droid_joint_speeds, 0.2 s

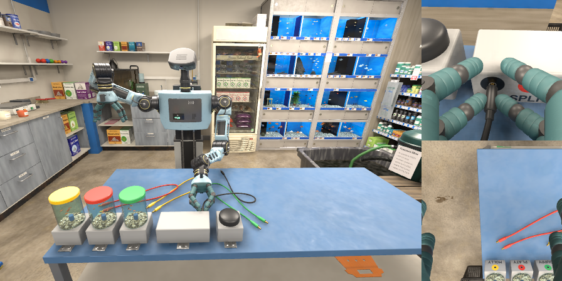R joints 8 110 21 118 -58 104 125, 335 -346 1165, 0 0 -100, 0 100 0, 112, tips 19 -66 131, 19 66 131, -19 66 131, -19 -66 131. L joints 25 -3 -24 79 -31 -42 130, 692 98 921, 94 3 -34, 3 -100 -1, 15, tips 19 15 131, 19 -16 131, -19 -11 128, -19 10 127. Torso joints 702. Base. Camera 1286 94 1411, -93 5 -35, 5 100 1

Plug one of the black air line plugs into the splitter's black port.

[0.03, -0.02, -0.01, 0.02, 0.00, 0.02, 0.01, 0.00, 0.000, 0.000, 0.000, 0.000, 0.000, 0.000, 0.000, 0.000, 0.000, 0.000, 0.000, 0.000, -0.09, 0.02, -0.01, 0.18, 0.06, -0.12, -0.08, 0.87, 0.000, 0.000, 0.000, 0.000, -0.005, 0.001, 0.000, -0.079, 0.039, 0.000, 0.066, 0.032, 0.000, 0.000, 0.000, 0.00]
